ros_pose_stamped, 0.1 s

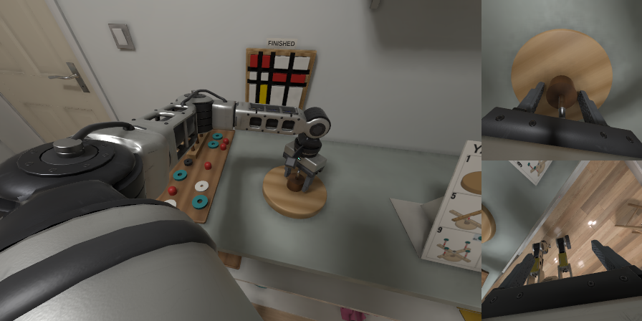R 363 -178 269, 0 0 -100, 0 -100 0, 110. L 476 229 60, 0 0 -100, 11 99 0, 66. Base. Head 49 41. Camera 95 64 475, 49 57 -66, 76 -65 0
right_pose: {position: {x: 0.3626, y: -0.1783, z: 0.2687}, orientation: {x: -1.000, y: 0.000, z: 0.000, w: 0.001}}
right_gripper: {position: 0.1100}
left_pose: {position: {x: 0.4759, y: 0.2289, z: 0.0604}, orientation: {x: 0.055, y: 0.998, z: 0.000, w: 0.000}}
left_gripper: {position: 0.0656}
base: {forward: 0.0000, left: 0.0000, turn_left: 0.000}
head: {pan: 0.859, tilt: 0.721}

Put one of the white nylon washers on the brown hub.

left_pose: {position: {x: 0.4759, y: 0.2289, z: 0.0664}, orientation: {x: 0.055, y: 0.998, z: 0.000, w: 0.000}}
